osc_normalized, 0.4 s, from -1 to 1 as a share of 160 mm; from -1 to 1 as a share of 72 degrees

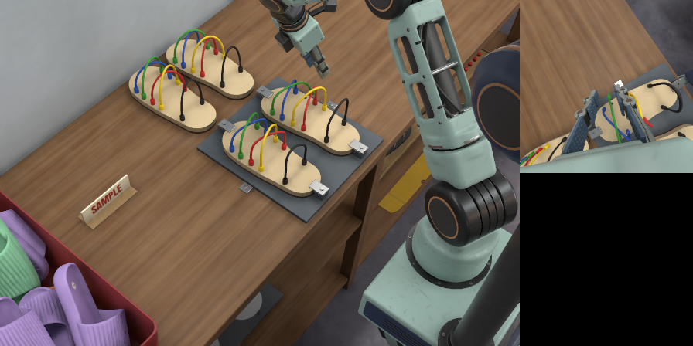R 521 -275 125, -12 -39 -92, -96 27 1, 36. Base. Camera -82 661 1191, 38 -46 -80, -77 -64 0

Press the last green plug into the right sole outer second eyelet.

[0.004, 0.003, -0.202, 0.241, -0.055, 0.038, 0.64, 0.000, 0.000, 0.000]
